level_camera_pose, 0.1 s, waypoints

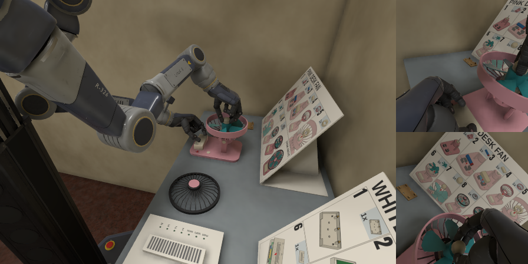R 90 349 634, 0 100 0, 100 0 -5, 15, tips 11 31 124, 24 61 125, 6 62 125, -10 43 56, -22 42 51. L -3 444 671, 62 70 -36, -52 2 -85, 20, tips 20 -22 124, 17 -71 125, 6 -44 73, -9 -40 64, -21 -40 58. Base. Camera 490, -2 54 84, 100 3 0
R523587408500600500600500495015t500500500i500500500m500500500r500500500l500500500 L499611418562570464448502415020t500500500i500500500m500500500r500500500l500500500 B500500500

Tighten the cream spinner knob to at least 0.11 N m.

R523587408500600500600500497023t500496500i501504500m499505500l501500500 L498614417560571463447500415023t496502500i498497500m500500499
